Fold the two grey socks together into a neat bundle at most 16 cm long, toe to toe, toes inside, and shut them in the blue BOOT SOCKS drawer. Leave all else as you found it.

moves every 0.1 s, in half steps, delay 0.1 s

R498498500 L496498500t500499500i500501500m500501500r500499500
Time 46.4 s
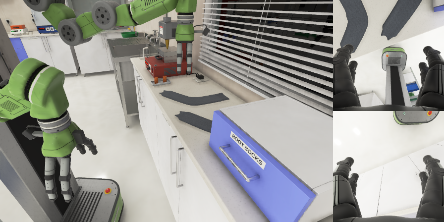C532 R437596326500600500506500600126t518426647i518574647m482574647r482426647e370558355 L516555425500600500494500400126t518574647i518426647m482426647r482574647e442510440

R495496495t500506500i500494500m500494500r500506500 L485504494500498500500t500494500i500506500m500506500r500494500
R492494483t500512500i500489500m500489500r500511500 L470514481500494500500t500488500i500512500m500512500r500488500
R486490469t500511500i500489500m500489500r500511500 L448524468500488500500t500489500i500512500m500512500r500488500
R481486460t500509499i500489499m500489499r500510499 L430532456500484500500t500491500i500511500m500511500r500489500
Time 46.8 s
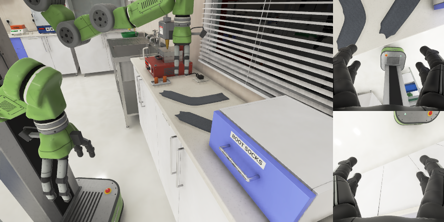C532 R436595323500600500506500600110t518437647i518563647m482563647r482437647e370557355 L510558421500600500498500400110t518563647i518437647m482437647r482563647e437515439

R478484454t500506500i500489500m500489500r500511500 L422536451500482500500t500494500i500511500m500511500r500489500
R478484452t500505500i500489500m500489500r500511500 L421538449500482500500t500495500i500511500m500511500r500489500
R480484454t500505500i500488500m500488500r500512500e513494490 L421540449500480502500t500495500i500511500m500511500r500489500
R482486454t500507500i500489500m500489500r500511500 L421540449500480502500t500493500i500511500m500511500r500489500e444534491
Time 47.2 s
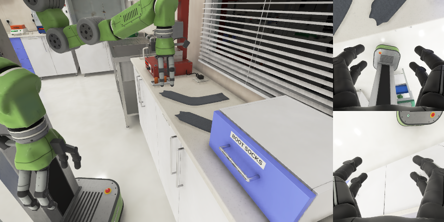C532 R432592312500600501506499600090t518444647i518550647m482550647r482449647e372554354 L493566410501600500513500401090t518556647i518450647m482450647r482550647e423526436

R482484454t500508500i500489500m500489500r500511500 L421540449500482502500t500492500i500511500m500511500r500489500e445530493
R480484454t500508500i500488500m500488500r500512500 L421538449500482502500t500491500i500512500m500512500r500488500
R478486454t500509500i500488500m500488500r500512500 L420540451500482502500t500491500i500512500m500512500r500488500
R480484454t500509500i500488500m500488500r500512500 L422538451498482502500t500491500i500512500m500512500r500488500
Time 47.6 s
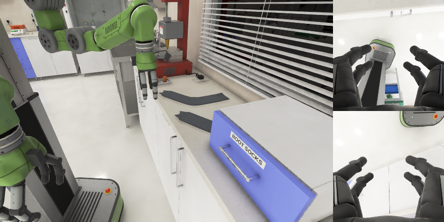C532 R428589302500600501506499600066t518454647i518536647m482536647r482463647e375551351 L476575398501600501526500404065t518545647i518464647m482464647r482536647e411533434

R482482454t500509500i500488500m500488500r500512500 L422538451498482502500t500492500i500512500m500512500r500488500
R480484454t500511500i500489500m500489500r500511500 L422538451500482502500t500490500i500506500m500506500r500494500
R480484454t500512500i500494500m500494500r500506500 L424540451500482502500t500488500i500506500m500506500r500494500
R480482454t500512500i500496500m500496500r500504500 L423538449498482500500t500488500
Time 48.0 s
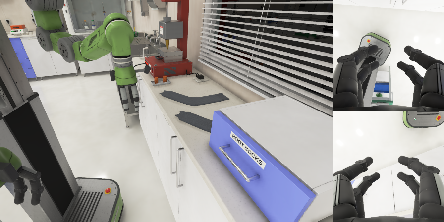C532 R424585291500600501506499600040t518468647i518524647m482524647r482476647e378548347 L459583387500600501540500408043t518533647i518474647m482474647r482526647e402542433

R481486458t500501499i500497499m500497499r500503499 L428534454498484500500t500495499i500510498m500510498r500490498
R484486464t500509497i500483495m500483495r500517495 L437530463500486502500t500485495i500524491m500524491r500476491
R489488473t500503500i500500499m500500499r500501500 L452524471500488502500t500495499i500504499m500504499r500496499
R492492483i500504501m500504501r500497501 L465518480498492500500t500500501i500492502m500492502r500508502
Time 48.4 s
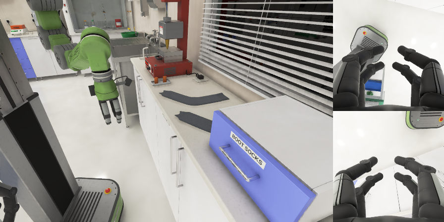C532 R421583282500600501506499600021t518477645i518514644m482514644r482486644e380546342 L446590377500600501550501413012t518519644i518490642m482490642r482510642e396548432

R493494491t500499501i500505501m500505501r500495501 L478510488498494500500
R496496498t500501500i500504501m500504501r500496500
Rr500498501 L496498502
Rr500498501
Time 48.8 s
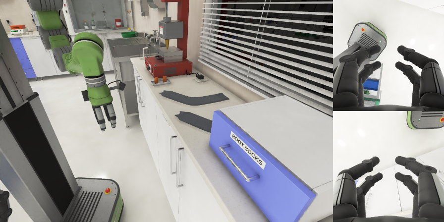C532 R420582281500600500506500600029t518477646i518522646m482522646r482479646e380545341 L443592376500600500552500415031t518524647i518477646m482477646r482523646e395549432

hold
hold
hold
R496498502 L496498502
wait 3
B503500502
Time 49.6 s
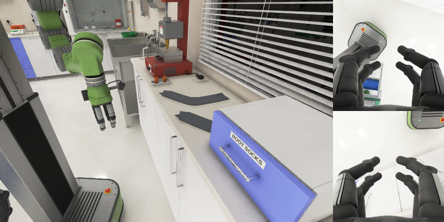C532 R420582281500600500506500600029t518477646i518522646m482522646r482478647e380545341 L443591376500600500552500414032t518524647i518476646m482476646r482524646e395549433

B509501507
B518502515
B528503522
B536504528
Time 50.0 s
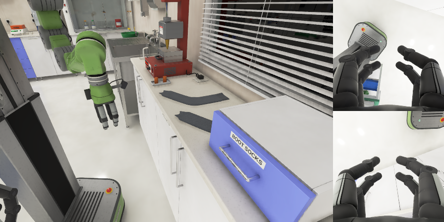C532 R428582283501600500503500600029t518477646i518522646m482522646r482478647e390545343 L448591379501600500554500416032t518524647i518476646m482476646r482524646e401549435

R512500505 B542505533
B548506538
B552506541
R498498502 B554506543
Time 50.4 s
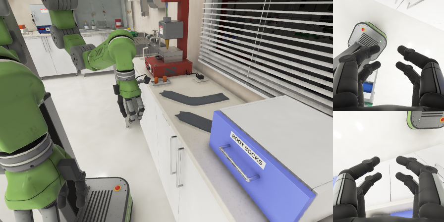C532 R462582293500600500493500600029t518477646i518522646m482522646r482478647e417545349 L471591390500600500563500422032t518524647i518476646m482476646r482524646e418549441

B555507543
B554507542
B552506541
B547506538
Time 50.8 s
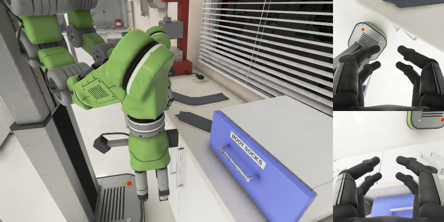C532 R500582310500600500480500598029t518477646i518522646m482522646r482478647e448545360 L497592408500600500573500431032t518524647i518476646m482476646r482524646e437549451

B542505533
B535504528
B528503522
B519502515
